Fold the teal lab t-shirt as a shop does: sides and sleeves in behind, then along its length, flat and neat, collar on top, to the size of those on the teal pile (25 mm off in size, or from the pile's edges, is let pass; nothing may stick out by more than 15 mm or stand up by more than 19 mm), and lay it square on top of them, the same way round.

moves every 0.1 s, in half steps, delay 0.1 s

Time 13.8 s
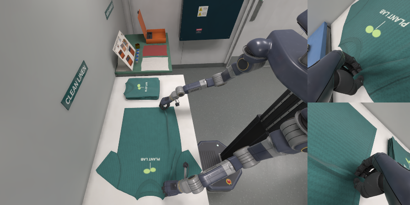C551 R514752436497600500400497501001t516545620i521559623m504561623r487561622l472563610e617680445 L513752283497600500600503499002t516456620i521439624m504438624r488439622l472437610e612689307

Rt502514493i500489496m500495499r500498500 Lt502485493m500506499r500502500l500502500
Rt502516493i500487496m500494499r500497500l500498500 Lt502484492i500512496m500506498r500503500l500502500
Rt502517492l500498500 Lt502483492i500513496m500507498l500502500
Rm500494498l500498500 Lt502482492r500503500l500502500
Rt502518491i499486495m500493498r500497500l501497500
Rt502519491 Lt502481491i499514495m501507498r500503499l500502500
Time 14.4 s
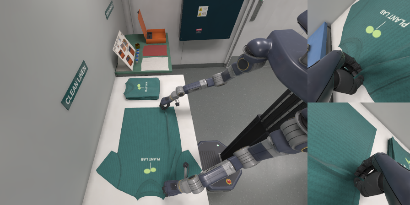C551 R514752436497600500400497501000t516545621i521559625m504559624r487558622l472559610e617680445 L513752283497600500600503499000t516455621i521440624m504440624r488441622l472440610e612689307

Ri499485495 L503502500500500500500i499515495
hold
Rt503520490i500484494m501493497r500498499l500499500 Lt502480490m500507497r500502500l500501500
Ri500484494l500498500 Li500515494m500508497l500501500
Rm501492497 Lr500502500
Li500516494
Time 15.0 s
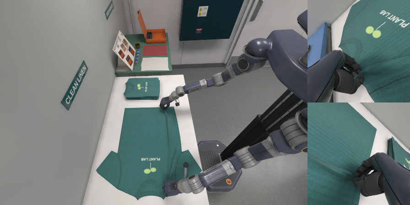C551 R514752436497600500400497501000t516545621i521559625m504558625r487554621l473556610e617680445 L513752283497600500600503499000t516456621i521440625m504441625r488444622l472442610e612689307

L502504499l500501500
Rt502521490r500499500 Lt502479490
hold
Ri499483494
R502496499r500499500 L503498500r500502500
R503486500501500502500t502521489 L503486500501500502500
R503474500t503522489m500491496l500499500 L503474500m500508497
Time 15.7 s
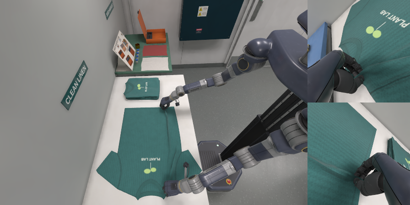C551 R514751436497600500400497501000t516545622i520559626m504558625r487553621l473555610e617680445 L513751283497600500600503499000t517455621i522440625m504441625r487444622l472443610e612689307

R504464499500500503500i500482493 L503464498500500503500
R504458499501500504500r500499500 L503458498498500504500t502478489
R504456499501498504500e512496509 L504456499501500504500i498517494l501501500
R504454499500500503500e510494513 L504454499501500504500m501508496
